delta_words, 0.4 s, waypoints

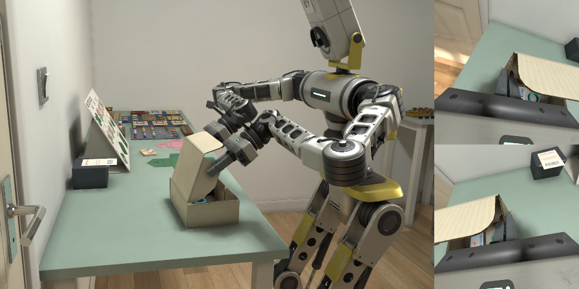R -66 344 1255, -77 59 -24, -29 0 96, 2. L -6 343 1060, -77 59 -24, -31 0 95, 2. Base. Camera 497, 1 25 97, 100 -3 0

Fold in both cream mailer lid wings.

R right 21 down 27 away 3 tipnear 8 cw 5 tipleft 17 close 2 L right 21 down 28 away 10 tipnear 3 ccw 5 tipleft 18 close 2 B500500500
